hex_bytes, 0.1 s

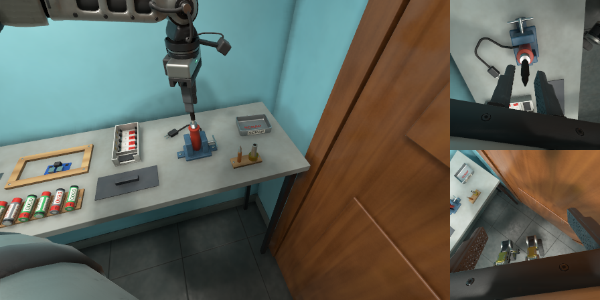R 263 -79 30, 21 87 45, 90 0 -43, 110. L -86 296 451, 0 100 0, -12 0 -99, 28. Base. Head 25 46. Camera 474, 0 72 70, 100 0 0

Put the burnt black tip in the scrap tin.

8008008008008008000007F67F882C800800800BF1800800800800800
